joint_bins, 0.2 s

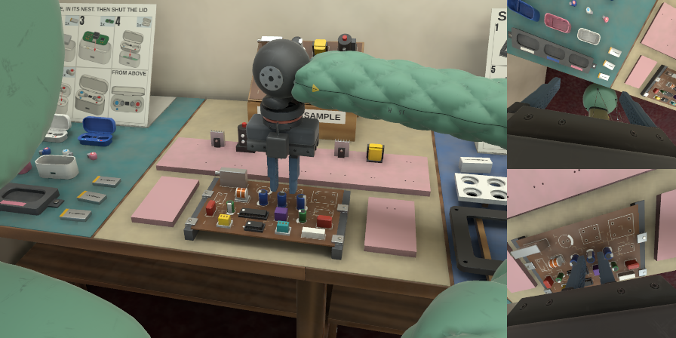R joints 90 48 -84 121 -88 95 -98, 654 -160 889, 1 0 -100, -17 -99 0, 22. L joints 93 54 -64 111 102 -115 60, 679 293 1085, 0 0 -100, 0 -100 0, 110. Torso joints 501. Camera -57 -213 1350, 85 12 -52, 12 -99 -4

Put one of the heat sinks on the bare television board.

129 128 129 118 129 131 152 52 128 128 128 128 128 128 128 255 128
